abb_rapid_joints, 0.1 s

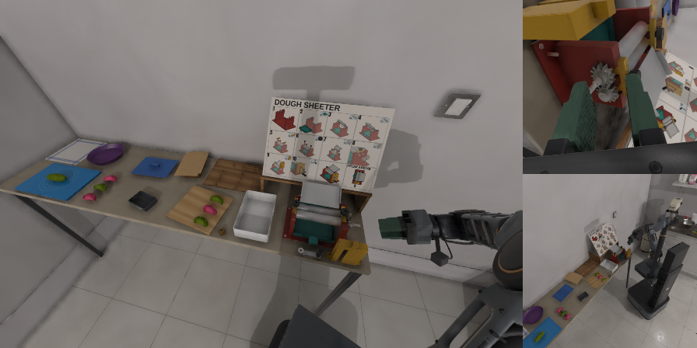R joints 11 33 101 50 92 -52, 459 66 154, -32 84 -44, -16 41 90, 29. Torso joints 437. Base. Head 33 44. Camera 8 211 669, 60 39 -69, 55 -84 0
MoveAbsJ [11.3,32.8,101.0,49.6,92.0,-52.1], vmax, fine, tool0;
g_MoveTo 28.7;
Set_torso [436.8];
Set_base [0.0,0.0,0.0];
Set_head [33.2,43.9];

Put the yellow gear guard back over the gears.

MoveAbsJ [8.4,23.0,104.4,39.1,84.7,-44.5], vmax, fine, tool0;
